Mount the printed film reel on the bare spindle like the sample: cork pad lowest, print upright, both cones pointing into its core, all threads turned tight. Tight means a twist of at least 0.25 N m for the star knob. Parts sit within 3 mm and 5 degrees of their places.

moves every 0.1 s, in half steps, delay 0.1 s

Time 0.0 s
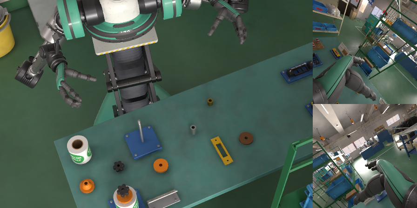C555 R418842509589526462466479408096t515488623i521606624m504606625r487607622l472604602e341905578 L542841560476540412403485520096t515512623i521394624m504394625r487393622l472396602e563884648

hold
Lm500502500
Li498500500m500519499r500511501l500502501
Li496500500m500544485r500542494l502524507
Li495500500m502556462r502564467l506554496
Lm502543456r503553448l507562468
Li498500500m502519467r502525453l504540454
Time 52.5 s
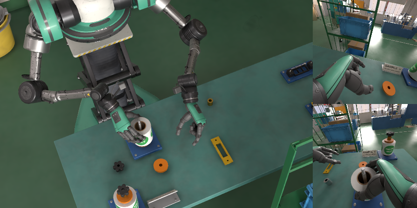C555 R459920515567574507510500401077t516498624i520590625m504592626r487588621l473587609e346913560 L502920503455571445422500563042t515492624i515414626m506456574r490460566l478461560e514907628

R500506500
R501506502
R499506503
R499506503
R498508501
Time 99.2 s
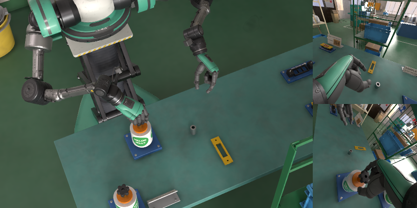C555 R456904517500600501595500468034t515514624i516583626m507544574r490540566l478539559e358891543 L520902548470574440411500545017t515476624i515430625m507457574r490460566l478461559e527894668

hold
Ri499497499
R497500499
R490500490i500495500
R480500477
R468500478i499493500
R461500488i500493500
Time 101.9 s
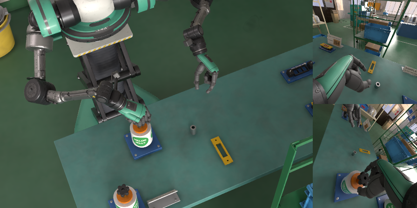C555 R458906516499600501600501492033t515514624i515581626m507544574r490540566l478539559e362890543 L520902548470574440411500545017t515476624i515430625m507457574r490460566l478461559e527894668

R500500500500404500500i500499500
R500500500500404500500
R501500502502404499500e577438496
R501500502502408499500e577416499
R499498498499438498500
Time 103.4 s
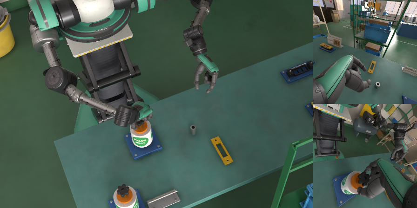C555 R458906516501600501546499589032t515514624i515580626m507544574r490540566l478539559e386872542 L520902548470574440411500545017t515476624i515430625m507457574r490460566l478461559e527894668

R499498503500506500500t500505500i500495500
R498498501500510500500i500495500
R500500500500514500500i500494500
R500500500500520500500t500504500i500494500e473506492
R498500501500532500500t500504500i500494500
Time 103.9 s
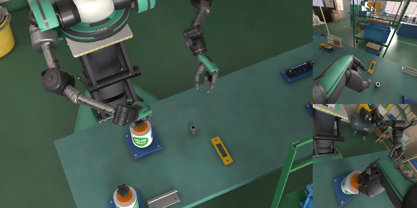C555 R458906516500600500552500585025t515519624i515574626m507544574r490540566l478539559e384874541 L520902548470574440411500545017t515476624i515430625m507457574r490460566l478461559e527894668

R500500500500564500500t500504500i500499500
R500500500500594500500t501505499i501492498
R497500499500606500500t502519496i502480495m500500498r500501498l501500498
R498500501500608500500t504531490i504467488m500500497r500500497
R500498500500610500500t505534489i505464486l501501497
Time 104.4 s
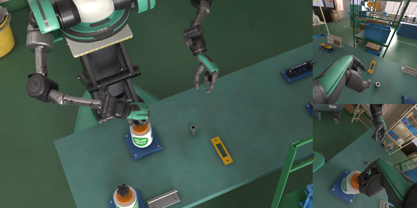C555 R458906516500600500593500536021t514521624i515572626m507544574r490540566l478539559e365880539 L520902548470574440411500545017t515476624i515430625m507457574r490460566l478461559e527894668

R500498500499608498500t506533488i507464485m500500497r500500497e455492502
R500496500499596498500t507533488m500500497r500500497l501501497
R499496498499582498500t509533488i505465486m500500497
R499496498500578500500t511533488m500500497r500500497l500500498
R499496498500574500500t513533488m500500497l500500498
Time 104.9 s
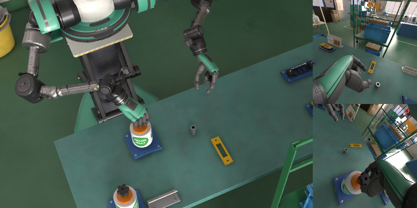C555 R458906516500600500586500448017t508524623i516570625m507544569r490540561l479540555e356880540 L520902548470574440411500545017t515476624i515430625m507457574r490460566l478461559e527894668

R498496497499556498500t516533488m500500497r500501497l500500498
R496494498499538498500t519533488m500500497r500501497l500501498
R498498501500492500500t514532489m500500497l500501498
Rt514534488i501464484m500501498r500501498
hold
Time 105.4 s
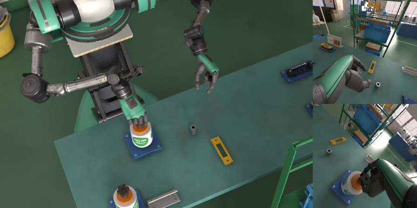C555 R459907516500600501563500422016t504525623i519568626m507544564r490541557l479541552e360880539 L520902548470574440411500545017t515476624i515430625m507457574r490460566l478461559e527894668

hold
Rr499502499l500501500
R497498499500506500500
R497498499500526500500
R497496499500546500500
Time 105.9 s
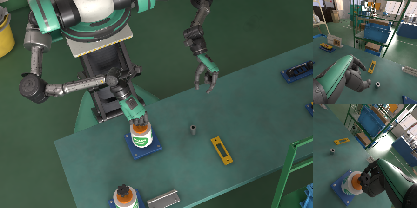C555 R459907516500600501565501424015t504526623i519567625m507545563r490543556l478542551e359881539 L520902548470574440411500545017t515476624i515430625m507457574r490460566l478461559e527894668

R497496499499554498500
R498498501500490500500
R496498501t520533490i501466484
hold
hold
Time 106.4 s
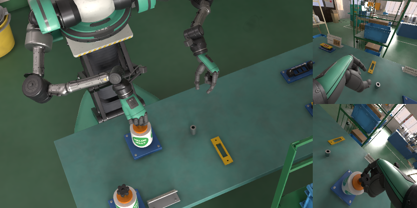C555 R459907516500600501557501418012t500528621i519565625m507545563r490543556l478542551e362881540 L520902548470574440411500545017t515476624i515430625m507457574r490460566l478461559e527894668

hold
R498498501500500500500t515533489i502466484
hold
hold
R498498501
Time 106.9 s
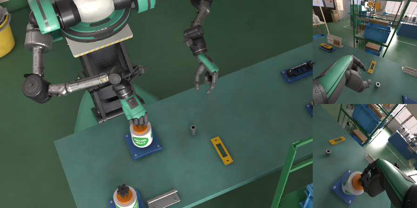C555 R459907516500600501557501418012t500527622i519565625m507545563r490543556l478542551e362881540 L520902548470574440411500545017t515476624i515430625m507457574r490460566l478461559e527894668

Rt512527492i502471488
R497498502500498500500t505511498i500489497
R496498501500494500500t501500500i501500500
R493498500500494500500t502499500i502501500
R496498501500492500500t501499500i501501500
R497498499500492500500t500498500i500501500
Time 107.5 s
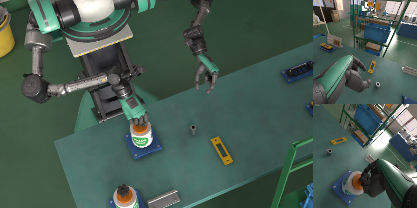C555 R459907517500600501560501420016t499525622i519568626m507545563r490543556l478542551e361881540 L520902548470574440411500545017t515476624i515430625m507457574r490460566l478461559e527894668

R497500499500492500500t502495500i500503499m500500501r500499501l500500501
R498500501500492500500t509488501i498511499m500499505r500498504l501498503
R498500501500488500500t512489502i496515499m500498507r500499503l501497504
R500500500501458502500t511494502i496513500m500498508r500499506l500499504
R501502502503424501500t507499501i498503500m500500506l500499502
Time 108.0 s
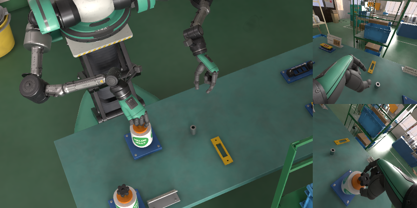C555 R459907517500600500569501428033t509514623i517581625m507543569r490541559l478540554e360881540 L520902548470574440411500545017t515476624i515430625m507457574r490460566l478461559e527894668

R500502500502408499500i499497500r500500504l500500502
R500500500502404499500t502501500m500501502r500500502
R500498500502404499500r500500502l501500502
R500498500502404499500r500500502
R500500500500404500500l500500502
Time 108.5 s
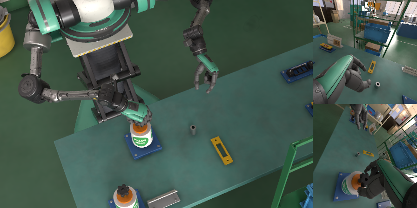C555 R459907517498600501600502505032t514514624i515580625m507544574r490541564l478540557e359881540 L520902548470574440411500545017t515476624i515430625m507457574r490460566l478461559e527894668

R501500502500404500500t501500500r500499501l500500502
R500498500500404500500r500499501
R500498500500408500500
R500498500500440500500
R500500500500478500500
